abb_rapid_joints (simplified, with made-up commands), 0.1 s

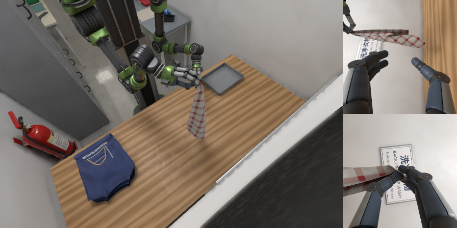R joints -10 34 119 15 -99 -9, 710 -40 596, 88 47 9, -8 -4 100, 0, tips 0 -1 143, 12 5 148, -12 2 148. L joints 16 -16 127 40 -80 -52, 508 151 290, 77 -64 0, -1 0 -100, 50, tips 0 34 146, 12 -33 147, -12 -33 146. Torso joints 707. Base. Camera 1013 -329 1049, -46 25 -85, 58 81 -8
T_ROB_R: MoveAbsJ [-9.6,34.0,118.8,15.3,-98.6,-8.5], v10, fine, tool0;
T_ROB_R: g_MoveTo 0.0;
T_ROB_R: Set_thumb [0.0,-1.3,143.2];
T_ROB_R: Set_index [11.5,5.0,148.1];
T_ROB_R: Set_middle [-11.5,2.2,148.3];
T_ROB_L: MoveAbsJ [16.0,-16.3,126.8,40.0,-79.9,-51.9], v10, fine, tool0;
T_ROB_L: g_MoveTo 49.7;
T_ROB_L: Set_thumb [0.0,34.1,145.7];
T_ROB_L: Set_index [11.5,-32.6,146.5];
T_ROB_L: Set_middle [-11.5,-32.7,146.4];
Set_torso [707.0];
Set_base [0.0,0.0,0.0];

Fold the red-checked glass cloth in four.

T_ROB_R: Set_thumb [0.0,24.6,126.0];
T_ROB_R: Set_index [11.5,-20.7,132.9];
T_ROB_R: Set_middle [-11.5,-22.4,132.6];
T_ROB_L: g_MoveTo 50.3;
T_ROB_L: Set_thumb [0.0,34.1,145.8];
T_ROB_L: Set_index [11.5,-32.7,146.5];
T_ROB_L: Set_middle [-11.5,-32.9,146.0];
Set_base [-0.1,-0.1,0.0];
